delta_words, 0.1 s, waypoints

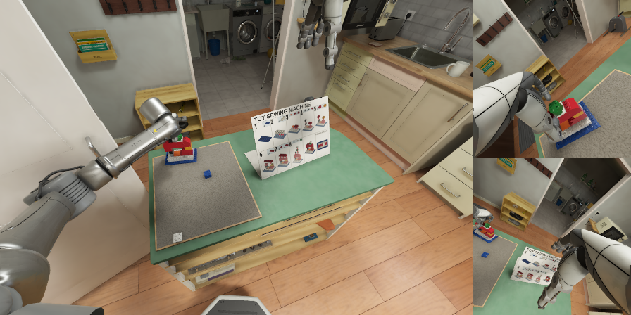R 168 146 441, 0 100 0, -11 0 99, 104, tips 9 -10 133, 25 112 135, 6 113 135, -11 113 131. L -271 565 649, 0 100 2, 13 2 -99, 27, tips 15 -21 122, 17 -81 123, 7 -47 74, -11 -45 65. Base. Camera 735, 0 74 67, 100 0 0

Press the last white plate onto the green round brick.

R up 1 near 1 tipaway 0m500500500 L right 8 up 10 near 80 cw 1 open 1t500501500i500501501m500500505r500501505 B500500500
